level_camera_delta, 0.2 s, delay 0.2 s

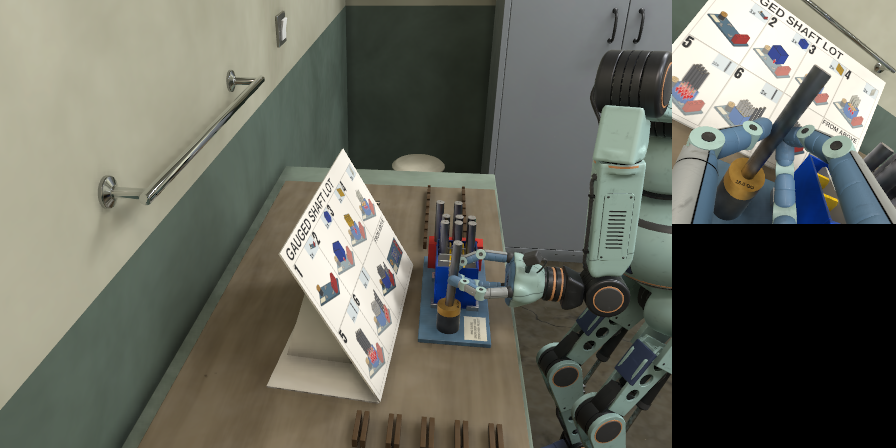R 196 616 947, -99 -5 16, 16 -3 99, 7, tips 0 -21 146, 3 5 145, -7 5 144. Base. Camera 750, -1 47 88, 100 3 0

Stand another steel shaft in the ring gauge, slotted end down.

R496500501499500492509t500524486i475483476m524485480 B500500500
